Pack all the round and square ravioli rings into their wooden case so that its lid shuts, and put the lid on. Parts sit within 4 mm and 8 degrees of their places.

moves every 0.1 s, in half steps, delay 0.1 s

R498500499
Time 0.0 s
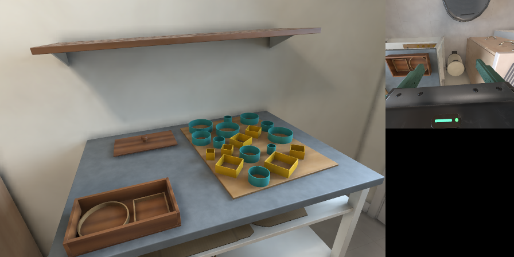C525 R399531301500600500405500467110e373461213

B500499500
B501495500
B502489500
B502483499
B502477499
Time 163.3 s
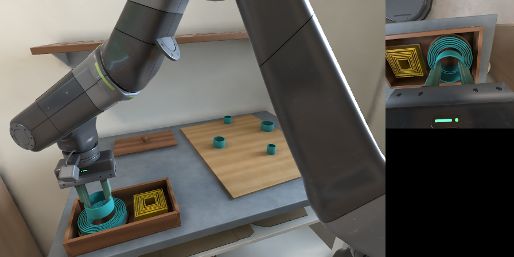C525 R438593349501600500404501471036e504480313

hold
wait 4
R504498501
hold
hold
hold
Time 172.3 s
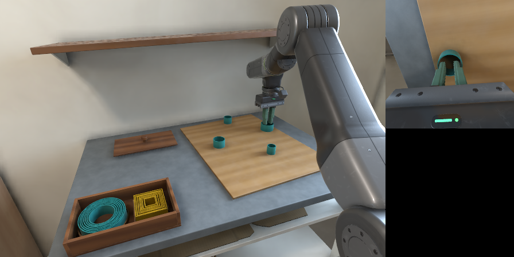C525 R577601468500600500404500471016e562505384

R500518497
hold
R498502499
R498498499
hold
R500496497500500500513
hold
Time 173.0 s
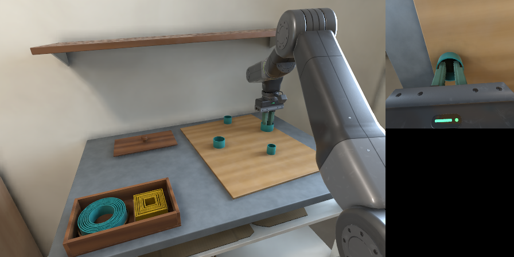C525 R576603468500600500404500471016e562506384

hold
hold
hold
hold
R498496499
R498484499
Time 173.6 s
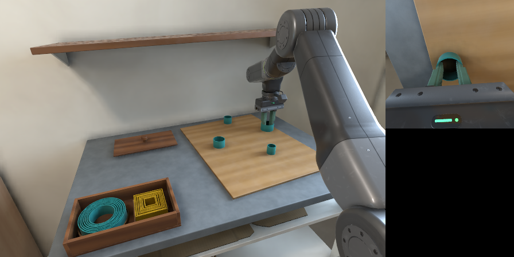C525 R577603468500600500404500471027e562506384

R500468497
R496450495
R490444490
R472458474
R455480457
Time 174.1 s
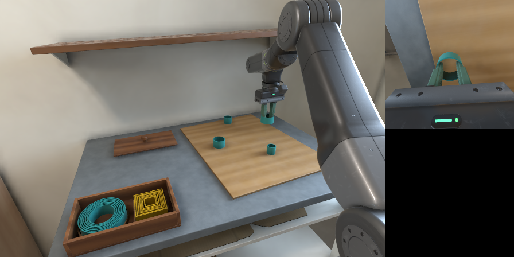C525 R574592465500600500404500471027e561500380

R435492443
R422496430
R417498427
R417498427
R417498427
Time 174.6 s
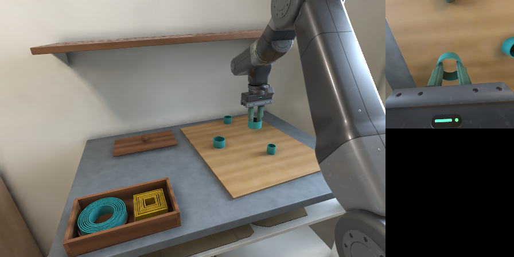C525 R553592448501600500404501471027e551488367

R419498425
R420498426
R419498428
R419498428
R419498428
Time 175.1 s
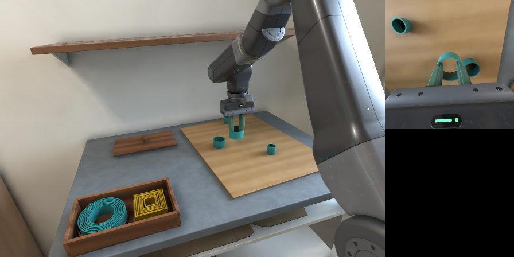C525 R531591428501600500404501471027e542480353

R420498426
R420500426
R419498428
R419498428
R420498426
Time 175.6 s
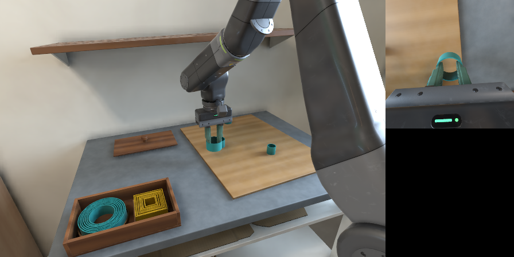C525 R508591409501600500404501471027e534475341

R422500427
R421498429
R419498428
R420498426
R422500427
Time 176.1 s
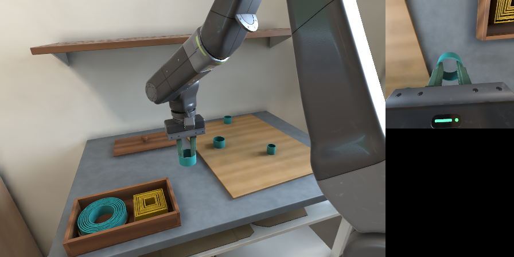C525 R486591390501600500404501471027e526474331

R421500429
R419498428
R420498426
R422498427
R421498429
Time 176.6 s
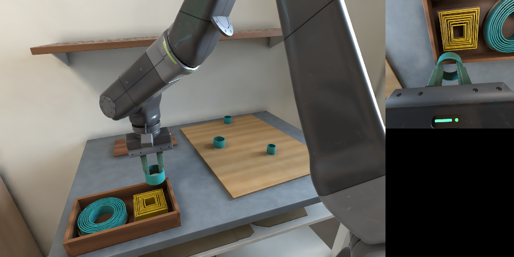C525 R463592370501600500404501471027e517475322

R421500429
R422500427
R424498431
R437498441
R452500454
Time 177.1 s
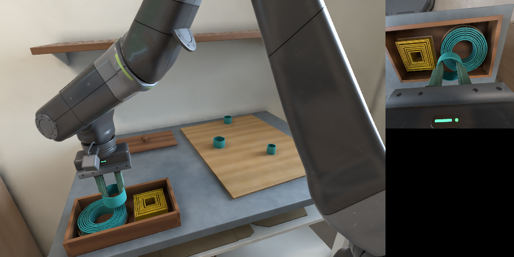C525 R442592352501600500404501471027e507479315

R472504474
R488510489
hold
hold
hold
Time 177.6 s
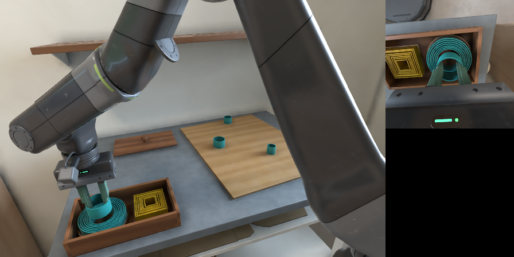C525 R438593349501600500404500471027e504480313

hold
hold
R506498502
hold
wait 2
R501504498
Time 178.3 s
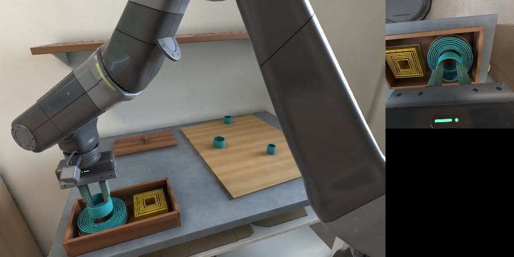C525 R439593349500600500404500471027e505480313

R501508498
R501512498
R503512500
R503510500
R503510500
